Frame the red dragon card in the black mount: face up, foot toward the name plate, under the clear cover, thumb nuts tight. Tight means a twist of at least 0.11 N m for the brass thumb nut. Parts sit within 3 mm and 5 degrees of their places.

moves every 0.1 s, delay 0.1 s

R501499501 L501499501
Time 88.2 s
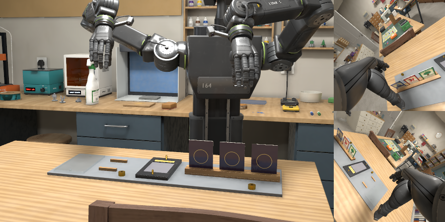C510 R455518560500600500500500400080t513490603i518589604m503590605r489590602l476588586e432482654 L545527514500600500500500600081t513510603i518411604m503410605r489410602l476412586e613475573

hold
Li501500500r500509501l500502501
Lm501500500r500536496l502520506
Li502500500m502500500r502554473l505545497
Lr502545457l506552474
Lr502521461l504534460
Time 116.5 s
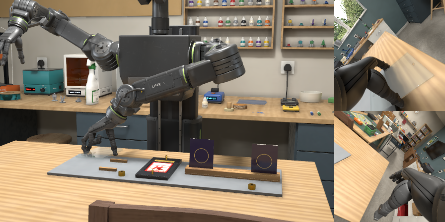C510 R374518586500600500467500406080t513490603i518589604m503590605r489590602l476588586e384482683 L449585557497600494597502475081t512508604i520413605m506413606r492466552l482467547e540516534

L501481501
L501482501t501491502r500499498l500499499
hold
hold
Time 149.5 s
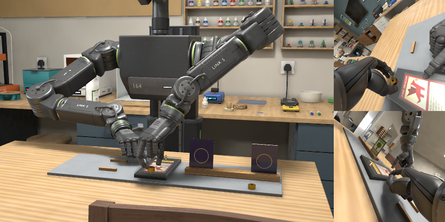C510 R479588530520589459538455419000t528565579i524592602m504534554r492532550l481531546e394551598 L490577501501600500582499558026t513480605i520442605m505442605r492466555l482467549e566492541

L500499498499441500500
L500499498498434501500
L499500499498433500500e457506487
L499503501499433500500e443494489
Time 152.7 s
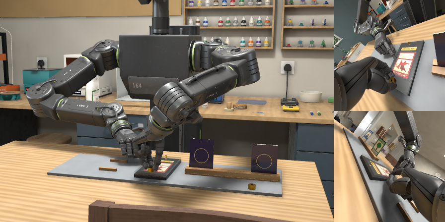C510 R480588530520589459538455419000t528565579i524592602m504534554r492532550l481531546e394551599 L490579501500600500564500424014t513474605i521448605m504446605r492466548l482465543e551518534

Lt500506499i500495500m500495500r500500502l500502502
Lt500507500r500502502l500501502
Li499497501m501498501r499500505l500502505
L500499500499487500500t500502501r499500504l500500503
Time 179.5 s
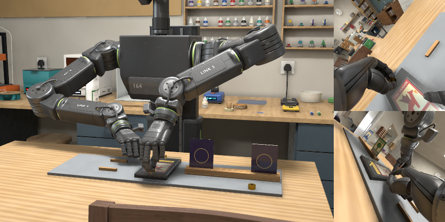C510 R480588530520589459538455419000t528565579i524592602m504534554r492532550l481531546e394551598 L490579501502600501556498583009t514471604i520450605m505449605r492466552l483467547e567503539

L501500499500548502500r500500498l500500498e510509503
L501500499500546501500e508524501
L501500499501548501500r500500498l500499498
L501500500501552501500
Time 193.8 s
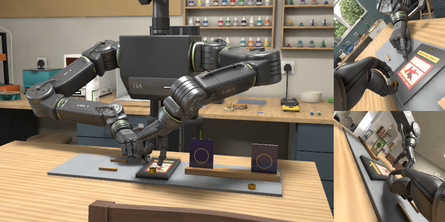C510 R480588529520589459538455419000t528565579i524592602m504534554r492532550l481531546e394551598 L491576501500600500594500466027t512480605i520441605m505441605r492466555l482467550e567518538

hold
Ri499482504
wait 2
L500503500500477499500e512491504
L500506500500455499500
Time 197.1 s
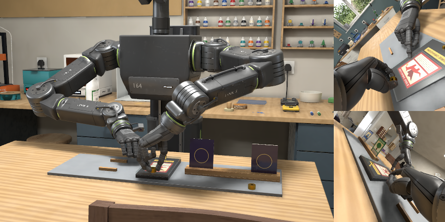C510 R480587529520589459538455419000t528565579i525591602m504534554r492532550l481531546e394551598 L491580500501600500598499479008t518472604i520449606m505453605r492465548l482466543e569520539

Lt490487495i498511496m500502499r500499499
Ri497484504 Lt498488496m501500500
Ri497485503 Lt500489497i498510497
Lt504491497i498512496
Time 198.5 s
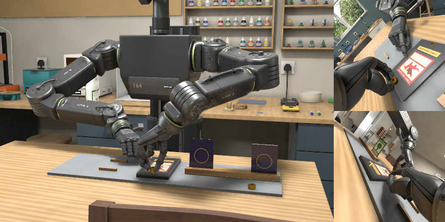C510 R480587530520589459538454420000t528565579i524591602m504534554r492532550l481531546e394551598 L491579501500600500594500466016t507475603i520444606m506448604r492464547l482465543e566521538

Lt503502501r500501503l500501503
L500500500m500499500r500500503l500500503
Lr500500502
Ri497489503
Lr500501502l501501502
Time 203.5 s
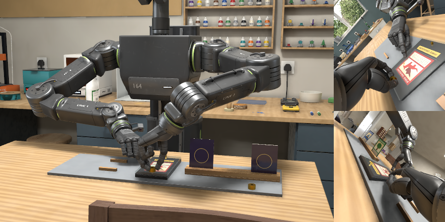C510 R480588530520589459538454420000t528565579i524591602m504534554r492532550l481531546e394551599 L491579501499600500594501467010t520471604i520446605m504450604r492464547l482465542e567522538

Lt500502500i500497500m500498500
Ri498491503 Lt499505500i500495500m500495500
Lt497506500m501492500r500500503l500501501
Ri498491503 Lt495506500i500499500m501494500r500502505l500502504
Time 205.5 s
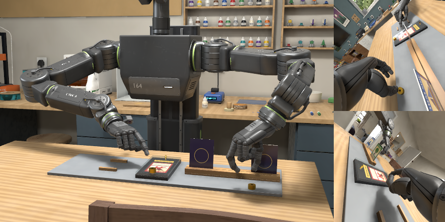C510 R477581524525590464552456427000t528565579i525592602m504534554r492532550l481531546e390538595 L548574482500600501599500516030t513482605i520439605m505439605r492466555l482467550e592518552

hold
hold
hold
hold
hold
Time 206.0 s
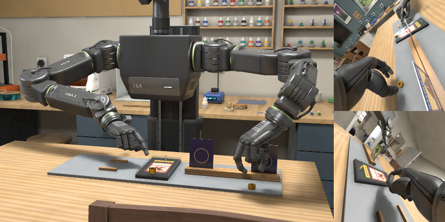C510 R477581524525590465552456427000t528565579i525592602m504534554r492532550l481531546e390538595 L550574481500600501598500518030t513482605i520439605m505439605r492466555l482467550e593518553

L499498502
hold
L499498502
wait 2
L500509502499500500500
L500518502
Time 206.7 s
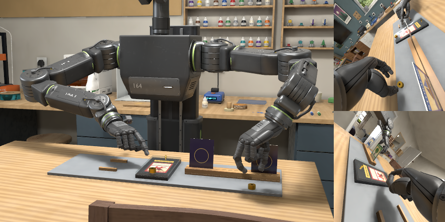C510 R477581524525590465552456427000t528565579i525592602m504534554r492532550l481531546e390538595 L550573481500600501598500518030t513482605i520439605m505439605r492466555l482467550e593518553

L500522502
L500518502
L500515502
L500512502
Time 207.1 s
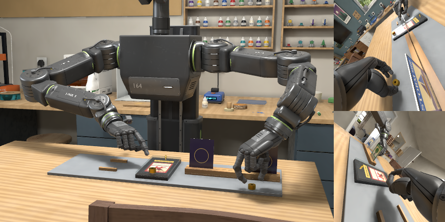C510 R477581524525590465552457427000t528565579i525592602m504534554r492532550l481531546e390538595 L550580481500600500598500518030t513482605i520439605m505439605r492466555l482467550e593521553

hold
L499503501
hold
Lt500497500i500503500m500503500
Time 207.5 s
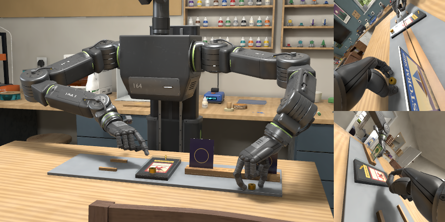C510 R477581524525590465552456427000t528565579i525592602m504534554r492532550l481531546e390538595 L550584482500600500598500518030t513482605i520439605m505439605r492466555l482467550e592522553

Lt500494500i500505500m500505500
Li500506500m500505500
Lt500495500i500506500m500505500
Lt500496500i500505500m500505500
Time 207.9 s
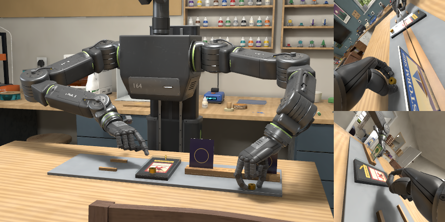C510 R477581524525590465552456427000t528565579i525592602m504534554r492532550l481531546e390538595 L550584482500600500598500518024t513479605i520443606m505443605r492466555l482467550e592522553

Lt500496500
Lt500496499i499503499m500502499
Lt501490497i499505498m500504498r500500498l500500498
Li499505498m500505498
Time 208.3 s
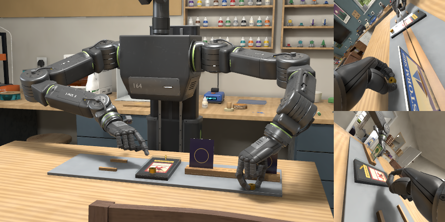C510 R477581524525590465552456427000t528565579i525592602m504534554r492532550l481531546e390538595 L550584482500600500598500518014t513475605i520448605m505448605r492466555l482467550e592522553

Lr500500497l501500498
Lt500496499i500503500m500503499l501500498
Lr500500498
Lr500500498l500500498
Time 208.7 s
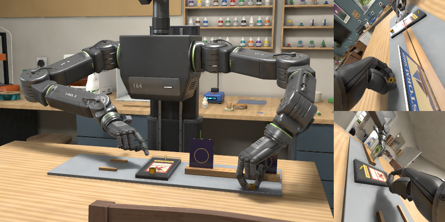C510 R477581524525590465552456427000t528565579i525592602m504534554r492532550l481531546e390538595 L550584482500600500598500518011t513473604i520450605m505448605r492466552l483467548e592522553

Lr500500498
hold
R499501501 L500497502
R498508500 L500487502
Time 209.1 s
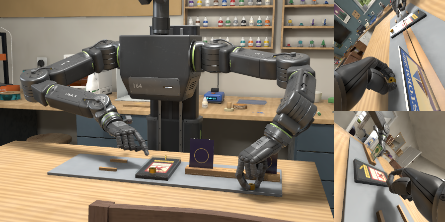C510 R477581524525590465552456427000t528565579i525592602m504534554r492532550l481531546e390538595 L550584482500600500598500518012t513473604i520450605m505448605r492466550l482467546e592522553

R498516499 L498474503e503488501
R498518500 L492461508500498500500
R498516501 L485454516500496500500i499502499r499499499l500499500
R498512502 L475451526500494500500
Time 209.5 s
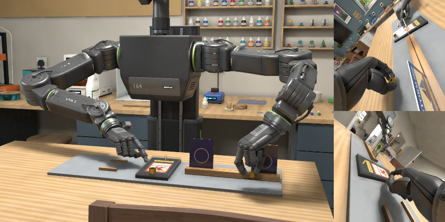C510 R477586523525590465552457427000t528565579i525592602m504534554r492532550l481531546e391541596 L548574483500600500598500519012t513473604i520450605m505448605r492466550l482467546e594519554

R498509503 L468453534500492500500
L460463541500490500500t500493498i499504499m500504499r500499499l500499499
R499505501i499497501 L455476546500488501500t500492498
L451488549500487501500r500499498l500499498
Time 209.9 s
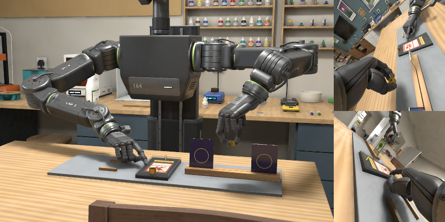C510 R476588524526590464552456427000t528565579i525597600m504534554r492532550l481531546e391544597 L537559495501600499595499530011t513473604i519450605m505448605r491465549l482466545e600514561

L450495551501488501500
Ri499492503 L449499552501488501500e498495499
Ri499491504 L449503551501488501500t501494499i500503499
Ri499491504 L452512549500488501500t501495499m499503499
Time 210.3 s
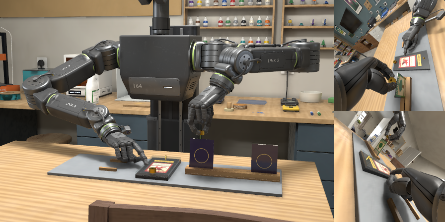C510 R476589524526589464552455427000t528565579i524597600m504534554r492532550l481531546e391544597 L520558513501600499590499545011t512473604i519450605m506448605r491465548l482465543e603513563

Ri499490504 L456524545500489501500t501496499i500502499r500500501l501501501
Ri499491503 L464540537500491501500t500497499m500502499r500500502
Ri499490504 L474549527501493501500t500498499i500501499m500501499r500500503l500501502
Ri499490504 L485539516i500501500r500501503l500501502
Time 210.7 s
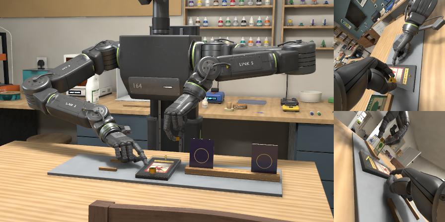C510 R476588524526589464552455427000t528565579i524596600m504534554r492532550l481531546e391544597 L505568528501600499583500556012t513474604i520450605m505449605r492465549l482466544e598513558

R500502501 L494520508500498501500t500495499i500502500m500502499
Ri499488504 Lt500492498i499503499m500504499r500500499
Ri499488504 L500500501t500494499m500503499l500499499
Ri499487504
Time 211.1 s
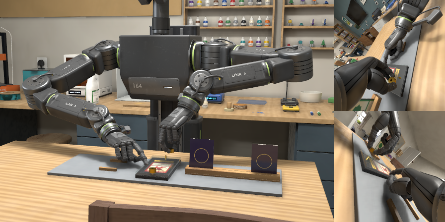C510 R476588524526589463552455427000t528565579i525596601m504534554r492532550l481531546e391544597 L502575531500600499581500558011t513473604i520450605m505449605r492465551l482467546e595517555

Ri499486504
Li500502500
Ri499486504
L500500500t501495499
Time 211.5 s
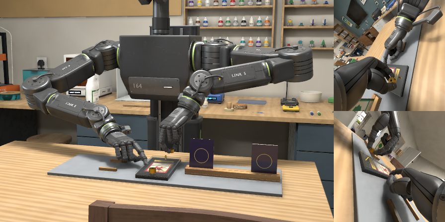C510 R476588524526589463552455427000t528565579i524595601m504534554r492532550l481531546e391544597 L502575531500600499581500558012t512473605i520450605m505449605r492465550l482466545e595517555

Ri499486505 Lt501496499m500502500r500500501l501500501
Ri499485505 L500500500
Lt500497499i500501499
Ri498484505 Lt500498499m500501499r500500501l500501501
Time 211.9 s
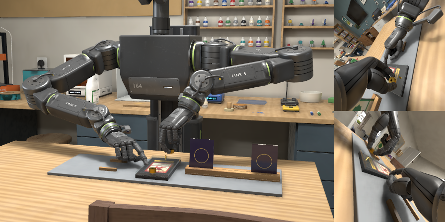C510 R476588524526589463552455427000t528565579i525595601m504534554r492532550l481531546e391544597 L503576531500600499581500558012t513474605i520450605m505448606r492465550l482466546e595517555

Lr500501501
L497500503i500501500r500501502l500501502
Ri498483504 L491501507t500495499i499502500m500503499r500500501l500500501
R499504501502501501500 L489502509t500494499r500500499l500499500
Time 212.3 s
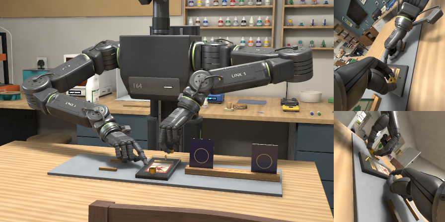C510 R476588524526589463552455427000t528565579i524594601m504534554r492532550l481531546e391544597 L502576531500600499581500558013t513474604i520450605m505448605r492466552l482467547e595517555

Ri499483504 L490503507i499503499r500499498l500499498
Ri499483504 L494504504501500500500
L497504502t500495499
Ri498482504 L499504501t500496499i500501500e498498498
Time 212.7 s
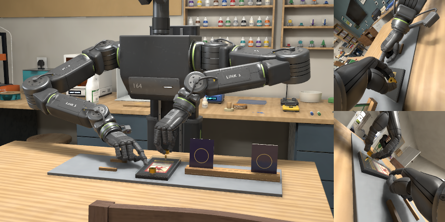C510 R476588524526589464551455427000t528565579i525593601m504534554r492532550l481531546e391544597 L499577533500600500581500558012t513473605i520450605m505448605r492465550l482466546e592518552

hold
L500502500m500502499
L500501501t500497499l501500501
Ri498482505 L500501502r500500501
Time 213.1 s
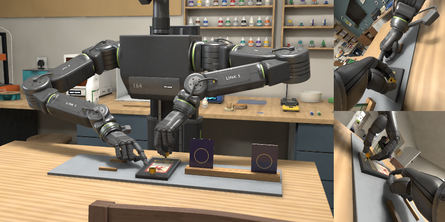C510 R476588524526589464551455427000t528565579i525593601m504534554r492532550l481531546e391544597 L499578533500600500581500558012t513474605i520450605m505448605r492465550l482466545e592518552

L499500502t500498500m500501500
Lr500501502l500501501
Ri497481505 L498500500t501496499m500502499r500501501
L499501500t501496499m500502499
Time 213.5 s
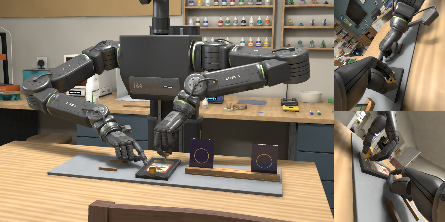C510 R476588524526589463551455427000t528565579i525593602m504534554r492532550l481531546e391544597 L499578533500600500581500558013t512474605i520450605m505448605r492466552l482467547e592518552

L500502500t501498499
Lm500501500
L500500501t500499500i500501500r500500501l500500501
Ri498481504 Lt499497499i500501499m500502499
Lt499496499i500502499m500503499
Lr500500499l500499499
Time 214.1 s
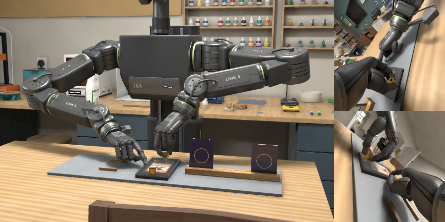C510 R476588524526589463551455427000t528565579i524593602m504534554r492532550l481531546e391544597 L499579533500600500581500558012t513473604i520450605m505448605r492466553l482467548e591518552

Ri498481504 Lt500496499
L500500501500503500500t500492498i499504499m500505498r500499498
L500500501500508500500t501487496i498507498m499507497r500500498l500500498
L501500501500521500500r500500498l501499498
L501500501500538499500t501487496i499507498m499508497r500500498
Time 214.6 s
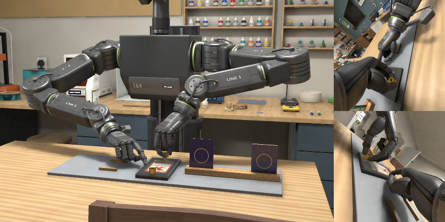C510 R476588524526589463551455427000t528565579i524593602m504534554r492532550l481531546e391544597 L499579533500600500585500553010t513472604i520450605m505448605r492466551l482466546e592518552

Ri497481504 L501500500500551499500t501486495i499509497m500509496r500500498l500499498
L500500499500557500500t500485495i498510496
Ri497481504 L499500499500560501500t500487495r500499498l500500498
L499499500501562502500t499488496i498509497
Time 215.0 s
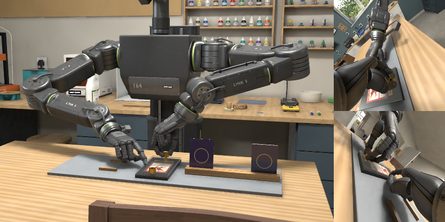C510 R476588524526589463551455427000t528565579i524593602m504534554r492532550l481531546e391544597 L499579533502600500600498495009t514471604i520450605m505449605r492466549l482465544e591516551

L499499500501564501500e466509477
L499499500501565501500
Ri498480504 L499499501501565500500e450496473
Re502498497 L499499501501565500500e444481474
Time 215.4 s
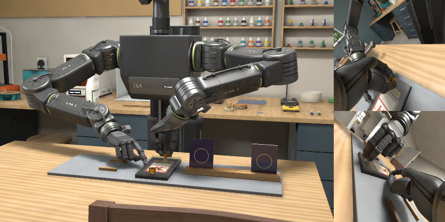C510 R477588524526589463551455427000t528565579i524592602m504534554r492532550l481531546e391544597 L499579533500600499567499426010t514472604i520450605m505449605r492465547l482465543e580518544

L499499501501558500500t499491497i499505498m500505498e443469478
L499498500500538499500t500497499i500501500m500501500e460473487
Ri497481504 L499497500500518499500t500499500i500498500m500499500
Lt500501500i500498500m500498500
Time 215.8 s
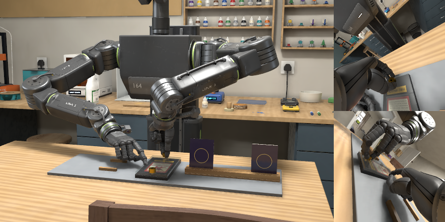C510 R476588524527589463551455427000t528565579i525592602m504534554r492532550l481531546e391544597 L499579533499600500512500401011t514473604i520450605m505449605r492465547l482465543e563511537

Lt500501500i500498500m500498500
L500499501t500502500i500497500m500497500
Lt500505500i500493500m500494500r500500501l500500501
Lt499505500m500495500l500502504
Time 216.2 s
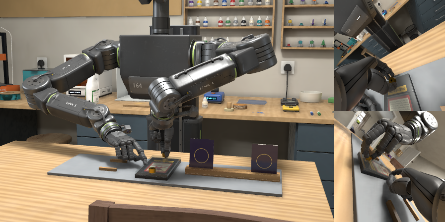C510 R477588524527589463551455427000t528565579i524592602m504534554r492532550l481531546e391544597 L499579533500600500509500400016t514475605i520447605m505446605r492465547l482465543e561509536

Lr500501505l500501503
Lt499502500r500501504
L500499501500490500500l501501503e505494502
Ri498482505 L500497501500468500500r500500502e522489508
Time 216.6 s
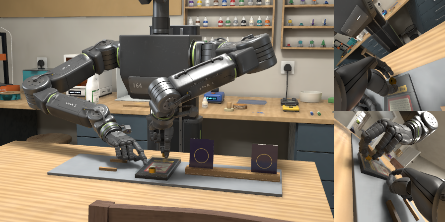C510 R476588524527589463551455427000t528565579i524592602m504534554r492532550l481531546e391544597 L499579533500600500510500400025t513479605i520441605m505441605r492466552l482466546e561509536

L500496500500447500500
L501495500500436500500r500500502l500500502
L501495500500433500500
Ri498481504 L500496500500432501500r499500502e547496526
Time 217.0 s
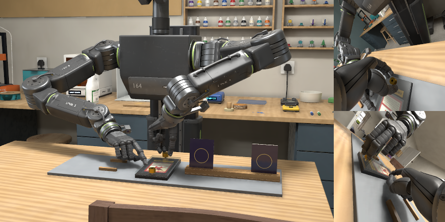C510 R476588524527589463551455427000t528565579i524593602m504534554r492532550l481531546e391544597 L499578533501600500566499425026t513480605i520441605m505441605r492466554l482468549e572506540

L500498501499435501500e538497524
L499499501499441501500e527495519
Ri498482504 L499498502500446502500e520499515
L498498503500448502500e516512511
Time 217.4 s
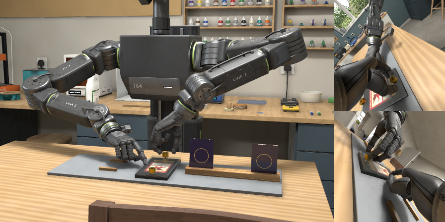C510 R476588524527589463551455427000t528565579i524592602m504534554r492532550l481531546e391544597 L500577533502600500600498493026t513480605i520441605m505441605r491466555l482467550e586505548

L498499502500448502500e512524507
L498499500499445501500
L498499499498440501500
L498500499498437501500e472510479
